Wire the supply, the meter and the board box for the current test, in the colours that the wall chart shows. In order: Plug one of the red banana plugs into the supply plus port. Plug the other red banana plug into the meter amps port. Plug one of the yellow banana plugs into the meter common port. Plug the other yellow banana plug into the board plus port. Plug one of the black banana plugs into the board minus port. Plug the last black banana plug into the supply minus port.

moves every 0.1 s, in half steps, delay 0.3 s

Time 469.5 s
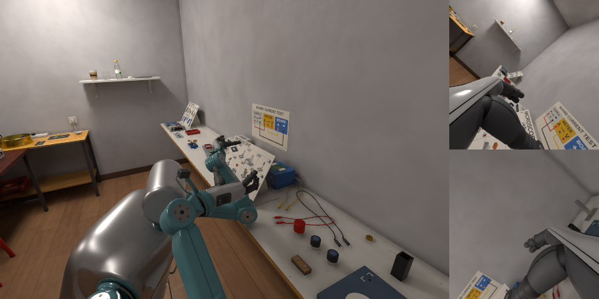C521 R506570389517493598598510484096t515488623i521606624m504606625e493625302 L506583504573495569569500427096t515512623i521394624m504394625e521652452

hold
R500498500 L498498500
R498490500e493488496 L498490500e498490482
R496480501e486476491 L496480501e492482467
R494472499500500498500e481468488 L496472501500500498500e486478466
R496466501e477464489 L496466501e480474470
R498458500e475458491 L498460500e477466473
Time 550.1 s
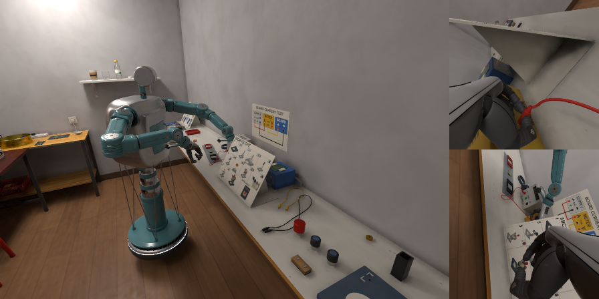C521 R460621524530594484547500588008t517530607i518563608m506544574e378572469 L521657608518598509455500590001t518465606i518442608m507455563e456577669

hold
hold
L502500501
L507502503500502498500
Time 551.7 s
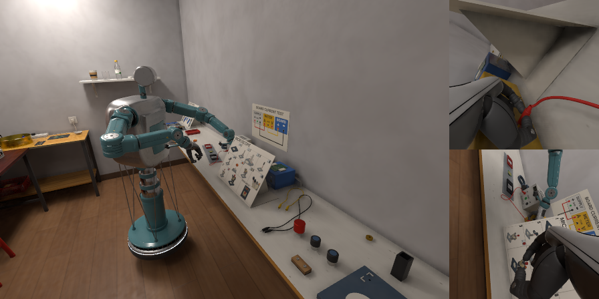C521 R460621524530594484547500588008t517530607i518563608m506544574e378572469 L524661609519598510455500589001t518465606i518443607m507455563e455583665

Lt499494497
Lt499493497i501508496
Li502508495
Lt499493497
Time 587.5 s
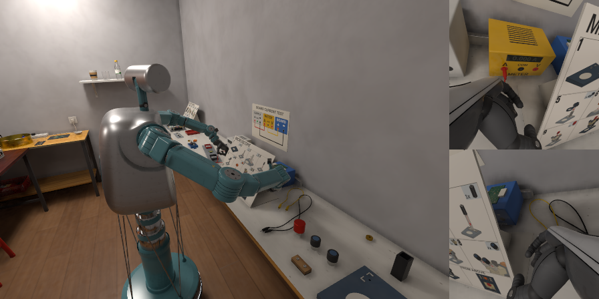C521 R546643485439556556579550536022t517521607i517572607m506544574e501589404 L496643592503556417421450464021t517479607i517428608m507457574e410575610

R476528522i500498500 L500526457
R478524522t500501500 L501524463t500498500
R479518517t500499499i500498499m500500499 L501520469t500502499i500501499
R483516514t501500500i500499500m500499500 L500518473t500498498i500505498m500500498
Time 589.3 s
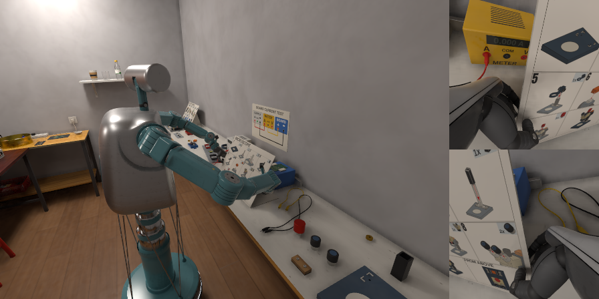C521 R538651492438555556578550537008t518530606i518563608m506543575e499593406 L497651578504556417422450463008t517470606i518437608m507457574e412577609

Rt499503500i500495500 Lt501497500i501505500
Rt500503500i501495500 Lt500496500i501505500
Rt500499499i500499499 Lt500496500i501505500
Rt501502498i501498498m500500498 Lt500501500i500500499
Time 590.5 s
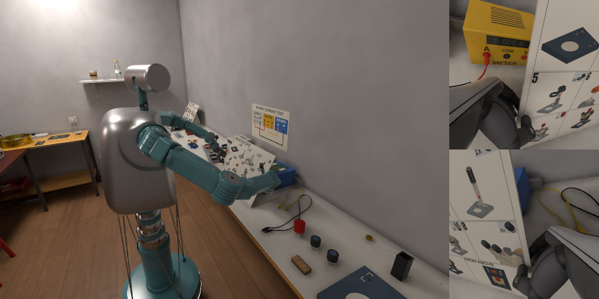C521 R538651492438555556578550537000t518537605i519552606m506543571e499593406 L497651578504556417422450463000t518464605i519449607m507457572e412577609

hold
Rm500500497 Lm500500497
R496500501 L498500499
R494500499 L495500497
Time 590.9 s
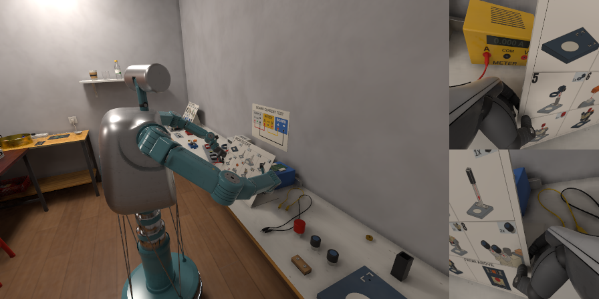C521 R538651492438555556578550537000t518537606i519551607m506543567e499593406 L497651578504556417422450463000t518463606i519449607m507457568e412577609

R494500499m500501499 L495500497i502507496m500499498
R496500499 L497500497
hold
hold
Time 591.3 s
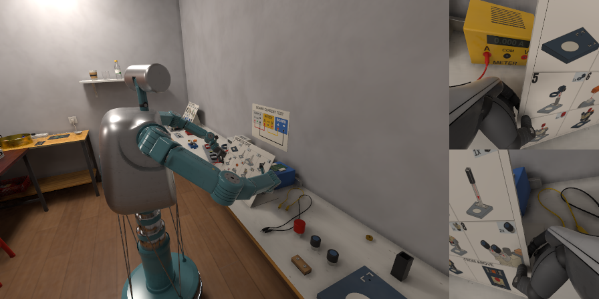C521 R537651492438555556578550537000t518537606i521551607m506543564e499593406 L496651578504556417422450463000t518463605i519449607m507457565e412577609

R476500502 L477500499
R451500503e493490471 L453500501
R435500505 L437500505
R433500505 L435500505
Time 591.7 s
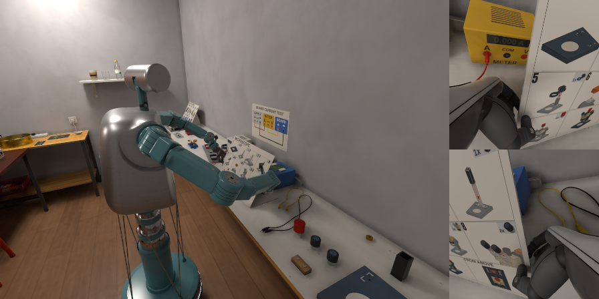C521 R537651492438555556578550537000t518537606i521551607m506544563e499593405 L495651578504556417422450463000t518464606i519449607m507456563e411577609

R432500510 L434500507e446482515
R433500514 L433500512
R435500521 L437500519
R439500529 L440500526
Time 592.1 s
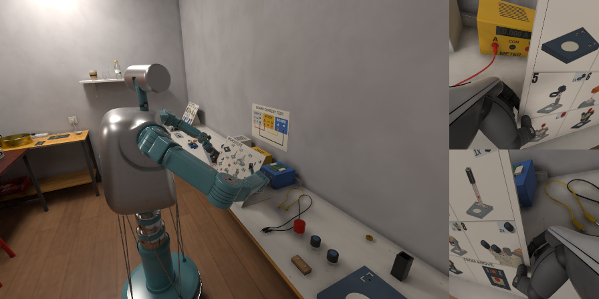C521 R524651493438555556578550537000t518537606i521551607m506544563e497591399 L483651579504556417422450462000t518464606i519449607m507456563e401575613

R445500538 L447500537
R451500546 L453500544
R460500547 L462500546
R466500541 L468500540
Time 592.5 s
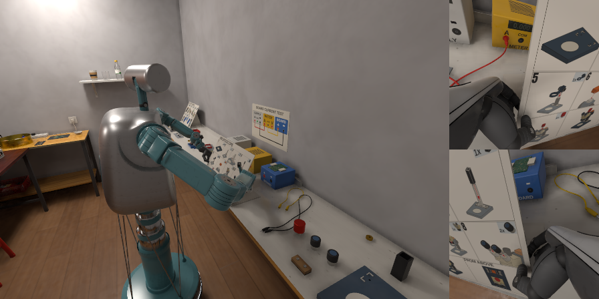C521 R511651498438556556578550537000t518537606i521551607m506544563e496591396 L469651583504556417422450462000t518464606i519449607m507456563e389573615

R481500525 L483500523
L494500508
hold
hold
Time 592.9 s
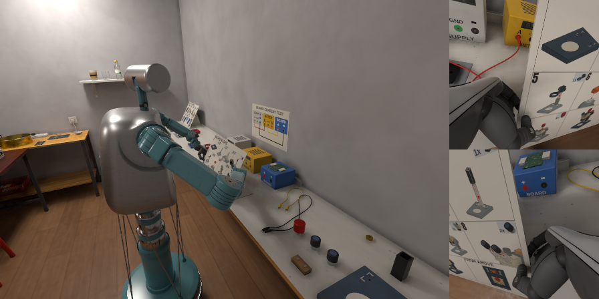C521 R503651506438555556578550537000t518537606i521551607m506544563e496594401 L462651592504556417422450462000t518464606i519449607m507456563e381573615

Rt500504498i500496497 Lt501496498i501504498
Rt501500500i500499500 Lt500499500i500501500
Rt500499500i500501500 Lt500501500i500499500
Rt500498500i500502500 Lt500502500i500498500
Rt500498500i500503500 Lt500503500i500497500
Rt500497500i500503500 Lt500504501i499497500
Rt499492501i499511501m500499504 L500500500t500508501i498489500m500501504
Rt499492500i498512500m500499507 Li498488500m500500506
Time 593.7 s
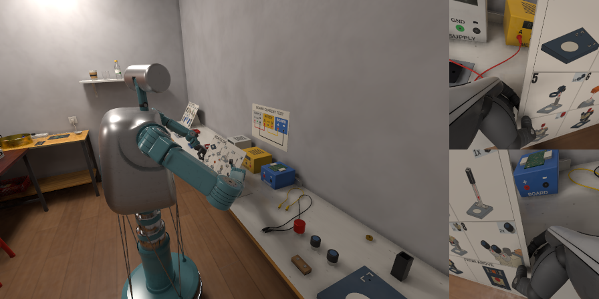C521 R503651507438555556578550537000t518535606i520552607m506544563e496595402 L462651592504556417422450463000t518465606i520448607m507456563e381573615

Rt500495500m500499507 Lt500503500i499491501m499500507
Rt500499500i498504500m500500506 Lm499500506
Rt500501500m500501504 Lm500500505
Rm500501503 Li500499500
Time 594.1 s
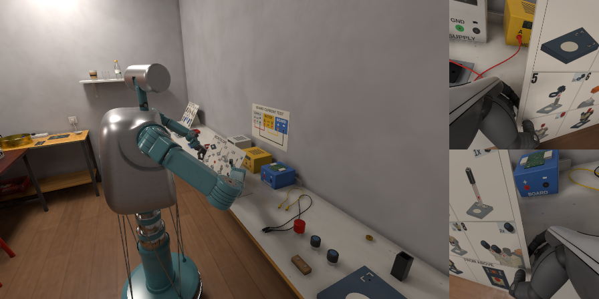C521 R503651507438555556578550537011t517527606i519563608m506543568e497595402 L462651592504556417422450463011t518473607i518437607m507456568e381573615

Rt500501500 Lm500500502
Rm500500501
hold
R501498498t500502500i500498500 L500498502t500498500i500502500
R514488489i500497499 L500488516t500497499i500502499
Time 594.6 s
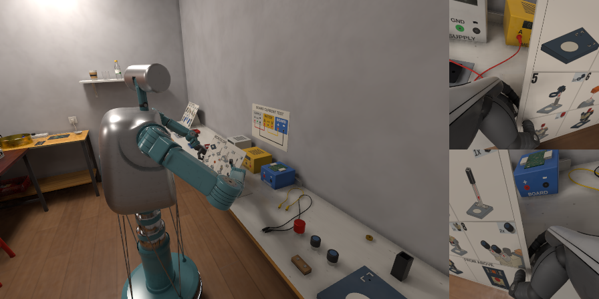C521 R503651507438555556578550537011t518528606i518565608m506544574e497595402 L462651592504556417422450463012t518472607i518434608m506456574e381573615

R527476475i500498500 L498476535t500498500i500502500
R534468461500502498500t500502499i500498499 L497466548504502499500t500498499i500502499
R533468449497504497500t500501500i500501500e497462460 L497462548505506497500t500500501i500501500
R525474424490514492500 L500464535513514493500t500499499i500502499
R513484400485522489500t500499501 L501470520520520491500t500501500i500500501
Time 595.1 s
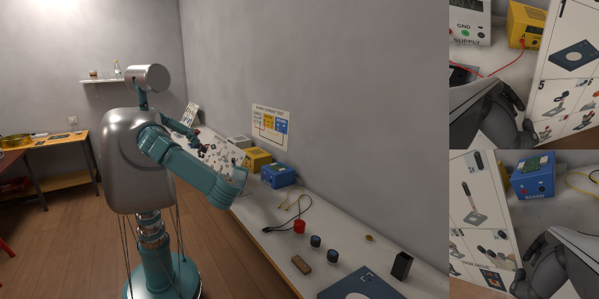C521 R506649504438555556578550537009t518530606i518563608m506544574e497593400 L461649596504556417422450463009t518470606i518436607m506456574e380572615

R504488388483526488500 L498470511526524490500
R502490387480528486500i500499500 L498470509526524488500
R504490388480528486500 L498472509526526488500
R504490388481528488500 L498474509526524488500
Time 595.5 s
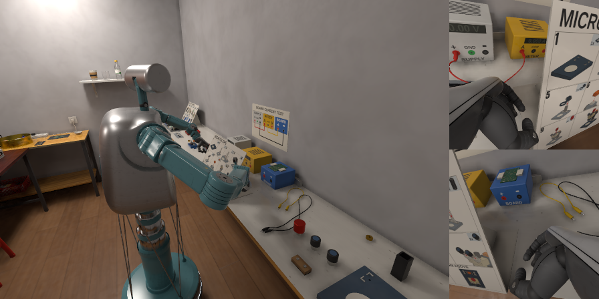C521 R511643486449564558585547523008t518531606i518564608m506544574e493584388 L461641604498565424416458466008t518469606i518437608m506456574e379569615

R504492388479528491500 L498472509526524488500
R505492390477528491500 L497472507524526488500
R505494390476526495500 L498472509524526488500
R505496390477526499500 L498474509526524488500
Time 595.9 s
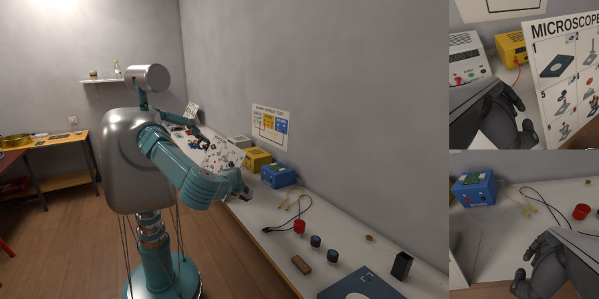C521 R513642462468576557592540498008t518530607i518563608m506544574e482572372 L460636607493579439407472476009t518470606i518436608m506456574e376566615

R507498389476526502500 L497474507526524488500
R507500389474526504500 L496472507526524488500
R507500389475528506500e461464484 L496472509526524490500
R509498391475528506500e467472489 L496474507524526490500
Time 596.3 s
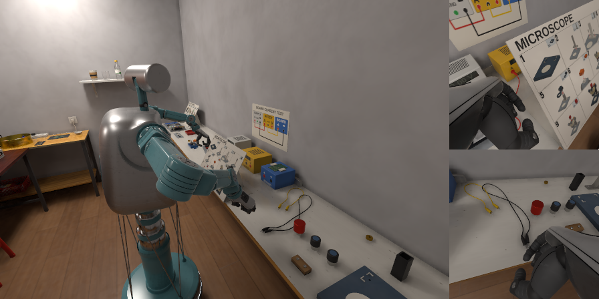C521 R514641438481585548590535474008t518530607i518563608m506544574e471560365 L460630609491589456402484489009t518470606i518436608m506456574e373564615

R509498391475526506500e471474492 L496474507524526488500
R507500389475526506500e476476495 L496474507526524488500
R507500389474526504500 L496474507526524488500
R509500389474526504500 L496474509524524488500
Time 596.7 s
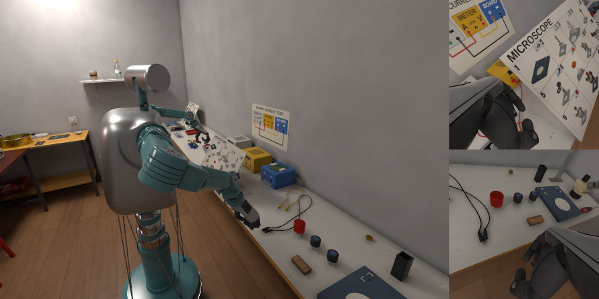C521 R516641415486592536581531451008t518530607i518563608m506544574e463551362 L459625611492596475400493505009t518470606i518436608m506456574e370563615

R509500391475526506500 L496476509524524488500
R509500391475528506500 L496476507526524488500
R509498391474528504500 L496474507526526488500
R509500389474526504500 L496474507526526488500
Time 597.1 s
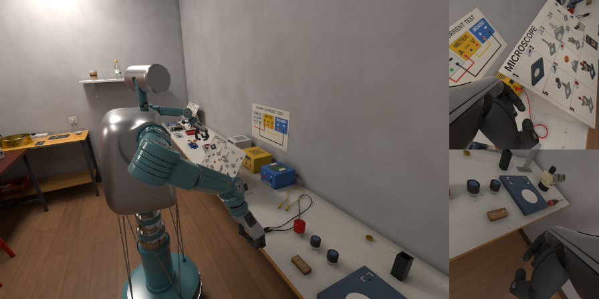C521 R518641390488597521569524431008t518530607i518563608m506544574e459547361 L458620614498600494402500522009t518470606i518436608m506456574e366562614

R509500391474526504500 L494476508524524490500
R509500391475526506500 L494476510524524490500
R510500393477526506500 L494478510524524488500
R509500401476524504500 L496480507524522488500
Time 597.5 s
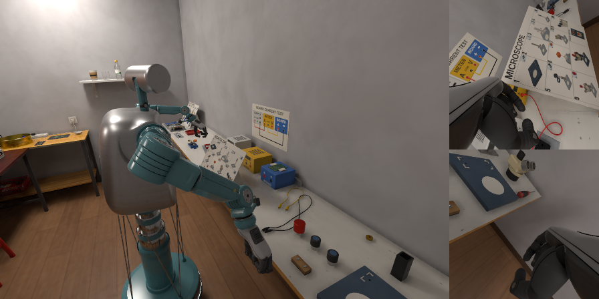C521 R520641367487599506553512416008t518530607i518563608m506544574e459545361 L457614616508599513408502540009t518470606i518436608m506456574e363561613

R506500421480520503500 L495484505519518492500
R505500443486514503500 L497488503513512495500
R503500470492508502500 L499494502505506497500
hold
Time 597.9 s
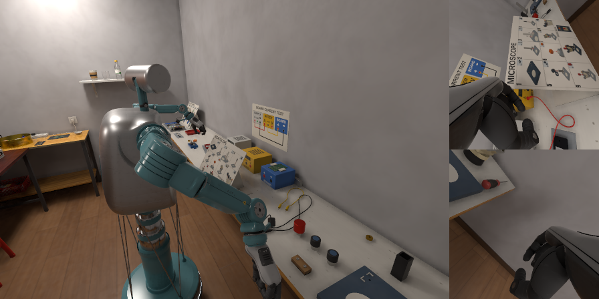C521 R521641347484598494538501407008t518530607i518563608m506544574e462548362 L457610618518595526415501553009t518470606i518436608m506456574e359560612

L500500502500500500500
hold
hold
B500500503
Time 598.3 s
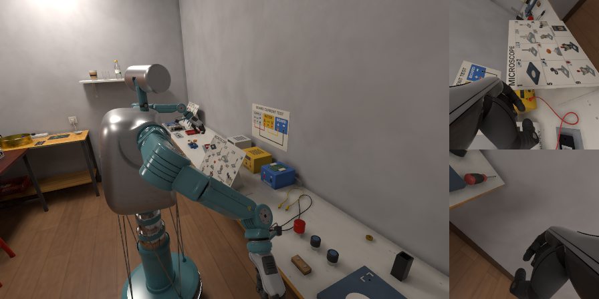C521 R522641339482598489531495405008t518530607i518563608m506544574e464550362 L457608619522593530419501558009t518470606i518436608m506456574e357560611

B501499510
R500500500 B503497521
B505494533
B506493544
B507492553
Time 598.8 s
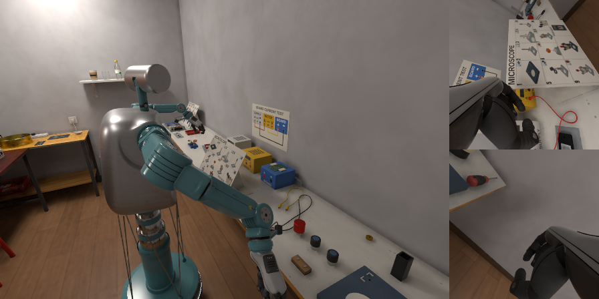C521 R523641340482598488533495406008t518530607i518563608m506544574e466550363 L455608620522593531418500557009t518470606i518436608m506456574e356560611

B508490560
B510489567
B511489572
B511488576
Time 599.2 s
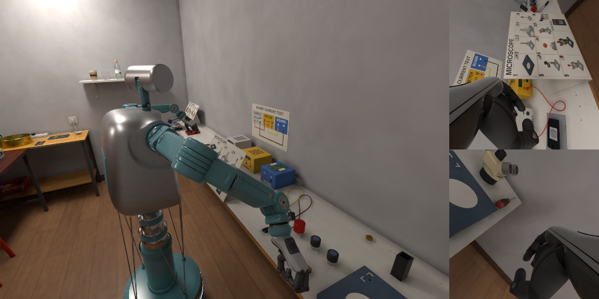C521 R544641356483598486544495411008t518530607i518563608m506544574e484550371 L440608625518593533411500546009t518470606i518436608m506456574e343560603

B510488577
B511488577
B511488575
B510489572
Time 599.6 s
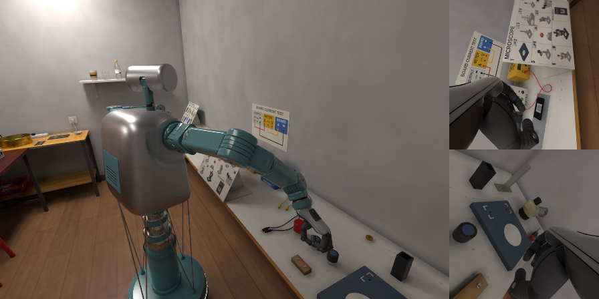C521 R570641384486598483560495420008t518530607i518563608m506544574e511550391 L418608628511593536404500529009t518470606i518436608m506456574e324560586

B509490567
B508491560
R500500500 B507492552
B506493543
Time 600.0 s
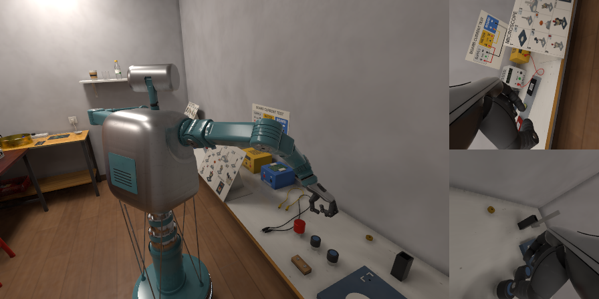C521 R596641430491598480579495439008t518530607i518563608m506544574e535550417 L386608626502593538400500503009t518470606i518436608m506456574e308560565

B505494533
B503496522
B501499510
hold
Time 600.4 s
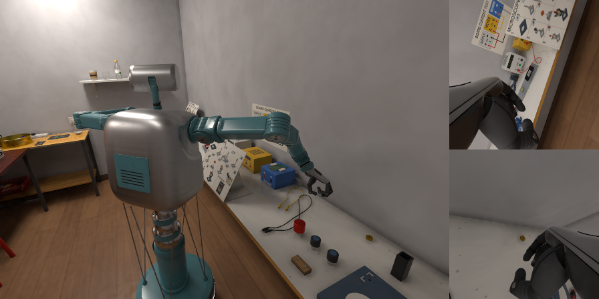C521 R606641461494598479588495452008t518530607i518563608m506544574e548551439 L367608621495593537401500487009t518470606i518436608m506456574e300560547

hold
hold
hold
hold
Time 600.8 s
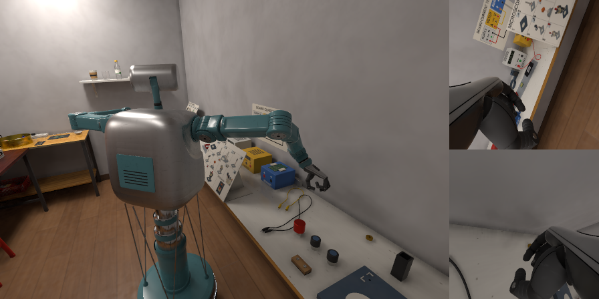C521 R607641469495598479590495456008t518530607i518563608m506544574e551551445 L362608619494593537401500483009t518470606i518436608m506456574e298560543

R477508506 L500500500500504500500
R452518513 L500500500498506500500
R427526519 L498500500498510500500
R407532524 L498500500498512500500
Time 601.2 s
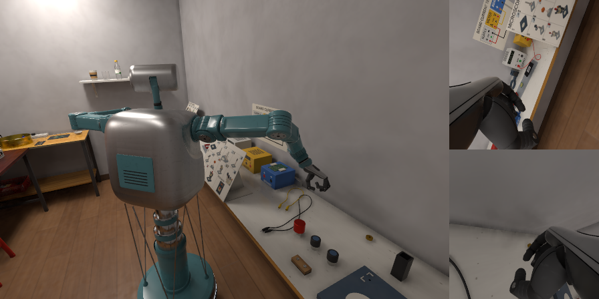C521 R607641469495598479590495456008t518530607i518563608m506544574e551550444 L362608619494593537401500483009t518470606i518436608m506456574e298560543

R397536526 L498500500498514500500
R395538527 L500500500496516501500
R398538528 L500500502496516499500
R404534527 L500500502498512499500
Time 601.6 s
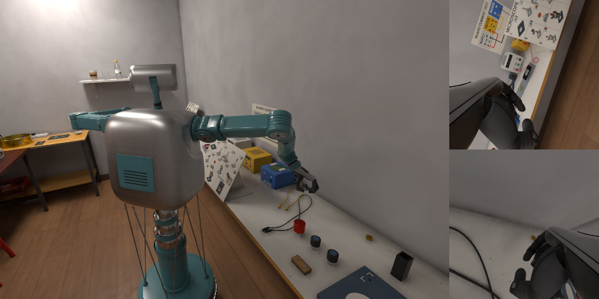C521 R596645472496598479590495456008t518530607i518563608m506544574e551551445 L362608619496593537401500488009t518470606i518436608m506456574e299560544

R423528520 L500500500498508500500
R446520513 L500500498498508500500
R471510507
hold
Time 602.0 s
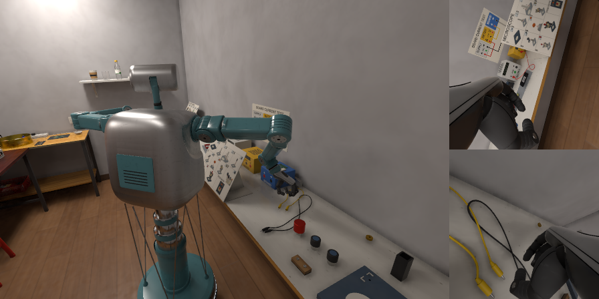C521 R572653479496598479590494456008t518530607i518563608m506544574e553556448 L362608619500594535400500500009t518470606i518436608m506456574e300560546

hold
hold
R503520493
R505540486500504500500
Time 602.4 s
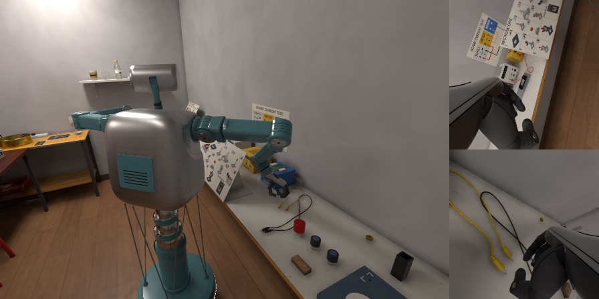C521 R564656481496598479590495456008t518530607i518563608m506544574e553560450 L362608619501594534400500504009t518470606i518436608m506456574e300560547

R506558480500506500500
R506564480500506500500
R504556489500504500500
R504540501
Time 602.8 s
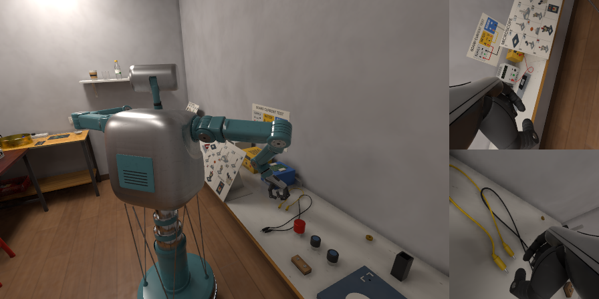C521 R565660479495598479589495455008t518530607i518563608m506544574e554562451 L362608619501594534400500503009t518470606i518436608m506456574e300560547

R510520514
R514508523
R515502529
R515502527
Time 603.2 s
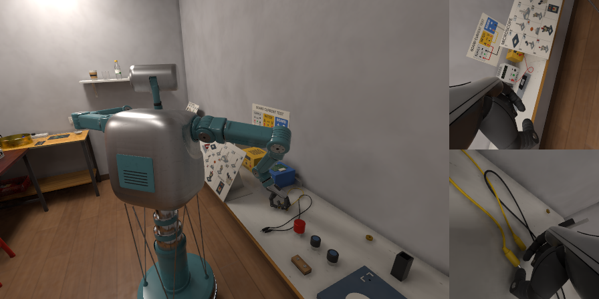C521 R566671477494598479588495452008t518530607i518563608m506544574e554569454 L362608619501594534400500503009t518470606i518436608m506456574e300560547

R508504517
R501508504
R498508499
hold
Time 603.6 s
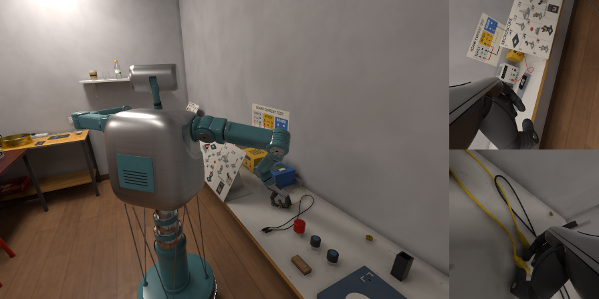C521 R568672481494598479588495452008t517531606i518563608m506544574e554572456 L362608619501594534400500503009t518470606i518436608m506456574e300560547

Rt502499501
hold
Ri500501501
Rt501504501i500496501
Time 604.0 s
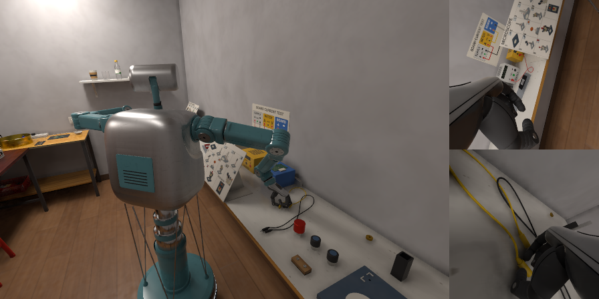C521 R569672482495598479588495452008t517531606i518563607m506544574e554572457 L362608619501594534400500503009t518470606i518436608m506456574e300560547

hold
Ri501495501
Ri500495500
Rt500502500i500495500
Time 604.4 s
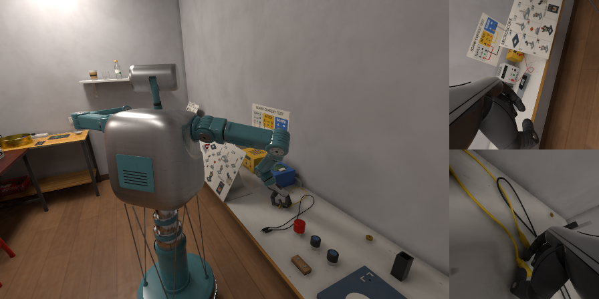C521 R569672482495598479588495452007t517531606i518563607m506544574e554572457 L362608619501594534400500503009t518470606i518436608m506456574e300560547

Rt500498500i500499500
Rt500500499i500499499m500500499
Rt501502498i501497498m500500497
Rt501503499
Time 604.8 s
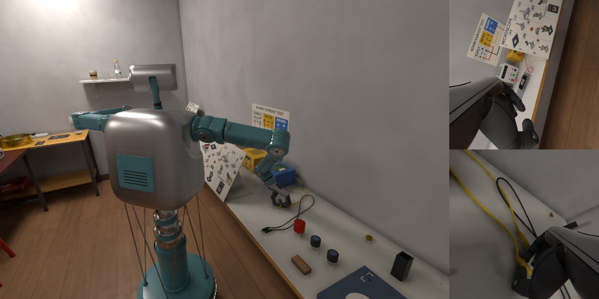C521 R569672482495598479588494452002t517534606i518558608m506544574e554572457 L362608619501594534400500503009t518470606i518436608m506456574e300560547

Rm500500497
Rt500503500i500496500m500500497
Rm500500497
hold
R498504499t501504499i501495499m500500497
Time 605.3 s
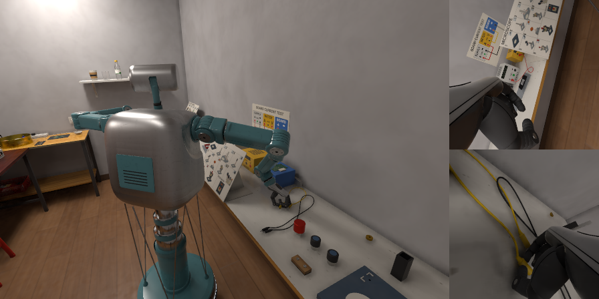C521 R569673482495598479588494452001t518535605i519558606m506544571e554573457 L362608619501594534400500503009t518470606i518436608m506456574e300560547

R500496500t501507497i501493497m500500497
R500482500m500500497
R500460502500498500500t501507497i501493497m500500497
R503444503498496500500t501504499i501496499
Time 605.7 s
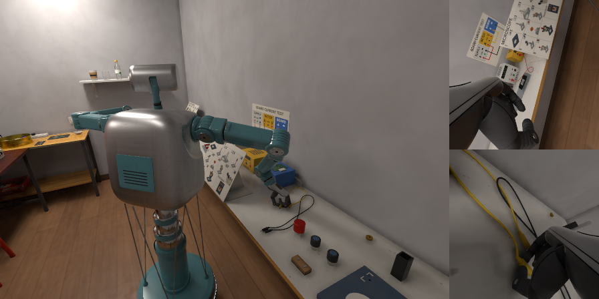C521 R569672482495598479588494452001t517535605i519557607m507544568e554572457 L362608619501594534400500503009t518470606i518436608m506456574e300560547

R512432507494484501500t501503499m500501498
R521428511490472502500
R526428514488466503500m500501500
R526432516486464503500
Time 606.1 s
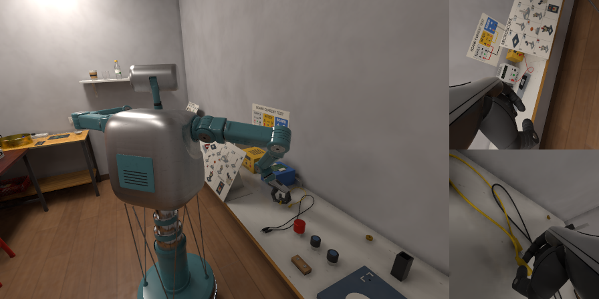C521 R569665483495598479588495454000t518535606i519556608m507544564e554567454 L362608619501594534400500503009t518470606i518436608m506456574e300560547

R529432518486462503500
R526434516486462503500
R526434514486464503500e488470476
R526432514486464503500
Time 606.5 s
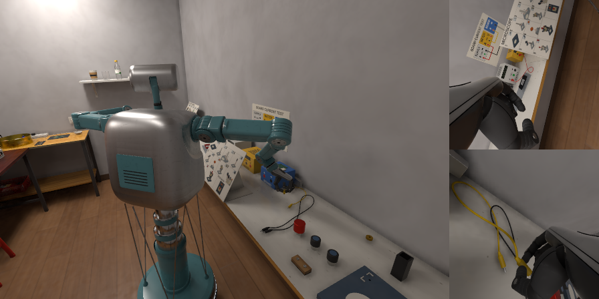C521 R574650485499595470597494475001t518535606i519557608m507545563e553558450 L362608619501594534400500503009t518470606i518436608m506456574e300560547

R526428514488462501500
R526426512487462499500
R523422511487462497500
R523418509487464497500t500505498i500495497
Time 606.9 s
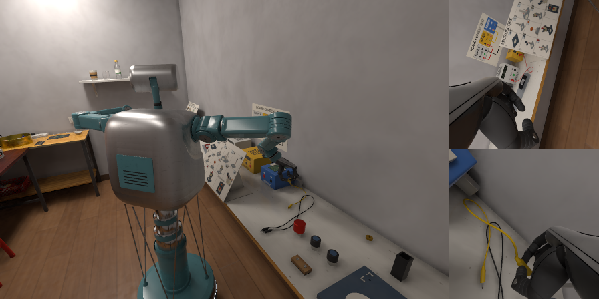C521 R580636488506592461600495503001t518535606i519557608m507545563e551551445 L362608619501594534400500503009t518470606i518436608m506456574e300561547

R522416507489464496500t500504499i500496498
R524414505488462495500
R524414505488462493500
R522414505488464495500t501505498i501495497e464464468
